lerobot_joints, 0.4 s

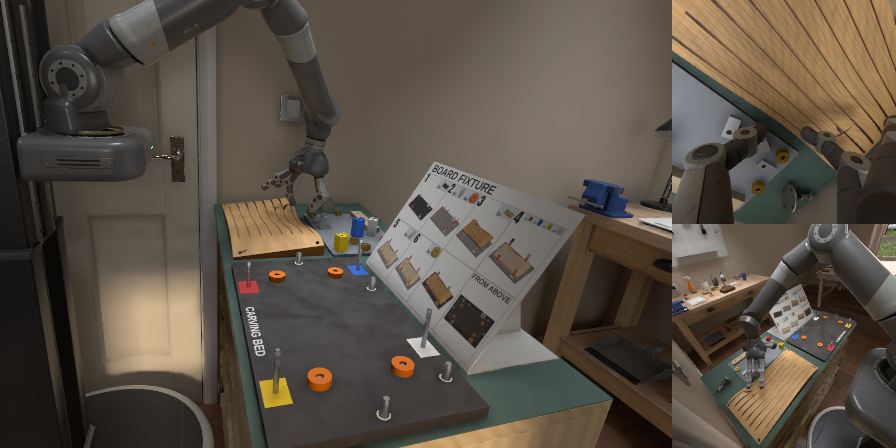R joints 15 50 39 101 -42 52 -108, 569 168 72, -11 13 -98, -63 76 17, 45, tips 0 -36 176, 30 125 157, 0 33 178, -30 124 158. Torso joints 856. Base. Camera 256 -969 407, 34 89 -32, 94 -32 9
{"j1.pos": 15.5, "j2.pos": 50.2, "j3.pos": 38.6, "j4.pos": 101.3, "j5.pos": -42.4, "j6.pos": 51.6, "j7.pos": -107.9, "grip.pos": 30, "thumb_x.pos": 0.0, "thumb_y.pos": -35.6, "thumb_z.pos": 175.9, "index_x.pos": 30.3, "index_y.pos": 124.7, "index_z.pos": 156.9, "middle_x.pos": 0.0, "middle_y.pos": 33.0, "middle_z.pos": 178.1, "ring_x.pos": -30.3, "ring_y.pos": 123.7, "ring_z.pos": 158.0, "t1.pos": 855.5, "forward.pos": 0.0, "left.pos": 0.0, "turn_left.pos": 0.0}

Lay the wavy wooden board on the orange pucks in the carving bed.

{"j1.pos": 14.1, "j2.pos": 53.4, "j3.pos": 36.6, "j4.pos": 100.6, "j5.pos": -43.4, "j6.pos": 48.4, "j7.pos": -106.2, "grip.pos": 30, "thumb_x.pos": 0.0, "thumb_y.pos": -35.4, "thumb_z.pos": 175.9, "index_x.pos": 30.3, "index_y.pos": 124.7, "index_z.pos": 156.8, "middle_x.pos": 0.0, "middle_y.pos": 33.4, "middle_z.pos": 178.2, "ring_x.pos": -30.3, "ring_y.pos": 124.2, "ring_z.pos": 157.9, "t1.pos": 855.5, "forward.pos": 0.0, "left.pos": 0.0, "turn_left.pos": 0.0}
